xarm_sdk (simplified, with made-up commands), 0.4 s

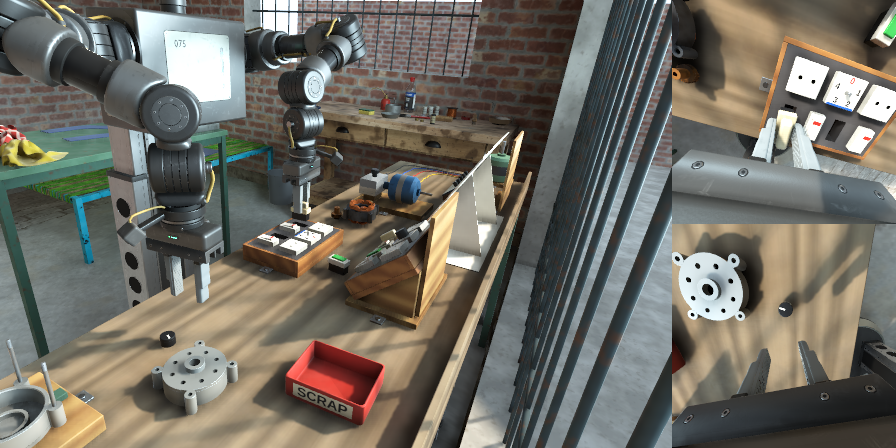R 510 -426 78, 0 0 -100, -99 -15 0, 40. L 457 -10 88, 0 0 -100, 8 -100 -1, 23. Base. Camera 978 -828 457, -42 82 -39, 88 48 6
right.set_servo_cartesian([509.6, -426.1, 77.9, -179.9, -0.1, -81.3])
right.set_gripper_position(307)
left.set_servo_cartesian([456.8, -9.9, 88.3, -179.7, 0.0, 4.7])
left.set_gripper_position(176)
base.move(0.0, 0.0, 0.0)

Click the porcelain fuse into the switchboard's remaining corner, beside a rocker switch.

right.set_servo_cartesian([508.2, -472.1, 70.5, -179.9, -0.1, -80.3])
left.set_servo_cartesian([458.5, -15.6, 82.5, -179.7, 0.1, 0.2])
left.set_gripper_position(98)
base.move(0.2, 0.0, 0.0)
